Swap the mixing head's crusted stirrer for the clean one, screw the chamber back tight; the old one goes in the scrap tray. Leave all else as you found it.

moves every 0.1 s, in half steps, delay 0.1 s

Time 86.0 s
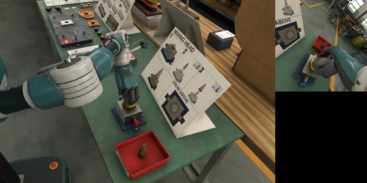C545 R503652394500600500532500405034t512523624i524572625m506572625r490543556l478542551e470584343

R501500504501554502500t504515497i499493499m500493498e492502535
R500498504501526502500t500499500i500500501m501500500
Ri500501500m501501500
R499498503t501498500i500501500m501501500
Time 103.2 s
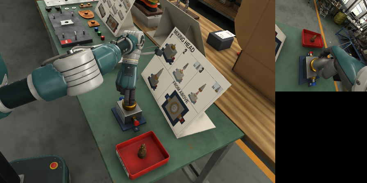C545 R504652394500600500489500401046t512516624i525576625m506579626r490540557l478541552e469585350

R498498501t502498501i499503500r500500504l500499503
R498496501t501494500i500506500m500504500l500500503
R498490501r500500502l500500502
R498482501r500500502e490480508
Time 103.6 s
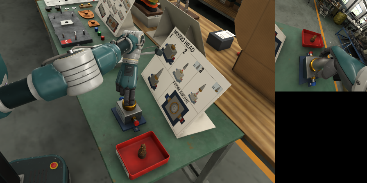C545 R504652394500600500489500401055t514511625i524582626m506582626r491540563l478540557e469585350

R498470501m500502500r500500502e484466513
R496450501t501495500i500505500m500506500r500500502l501500501
R496434501
R496418501
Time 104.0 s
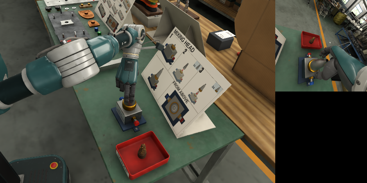C545 R504645394500600500489500401065t515507624i524587626m506587626r491540565l479540559e466579351

R496408501l500499501e474454510
R496408501e462444519
R496416501e458444525
R496438501e467460521
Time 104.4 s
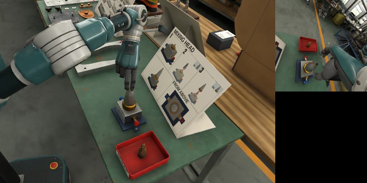C545 R504627394500600500489500401070t515504624i524589625m506589626r491540566l479539560e461570352

R499460503e477476518
R498482501e489492511
hold
hold
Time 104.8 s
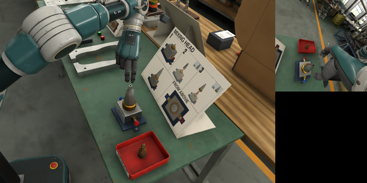C545 R504620394500600500489500401070t515504624i524589625m506589626r491540566l479539560e456564355

hold
hold
hold
hold
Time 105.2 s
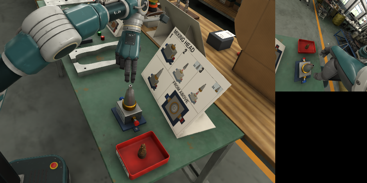C545 R504620394500600500489500401070t515504624i524589625m506589626r491540566l479539560e456564355

hold
hold
hold
hold
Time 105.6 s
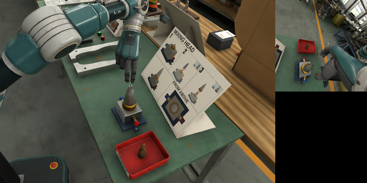C545 R504620394500600500489500401070t515504624i524589625m506589626r491540566l479539560e456564355

done
